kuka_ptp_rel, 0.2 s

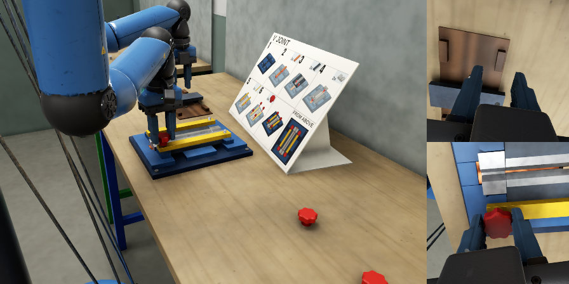R joints -42 -10 110 0 -100 -44, 295 -21 928, 0 0 -100, 100 -6 0, 34. L joints 0 9 95 0 -104 -100, 491 215 961, 0 0 -100, -99 17 0, 37. Torso joints 832. Base. Camera -58 -713 1303, 53 72 -45, 81 -59 1

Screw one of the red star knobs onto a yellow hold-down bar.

R: PTP_REL {A1 0.08, A2 -0.01, A3 -0.01, A4 0.11, A5 0.01, A6 24.74}
R: GRIP(0.4)
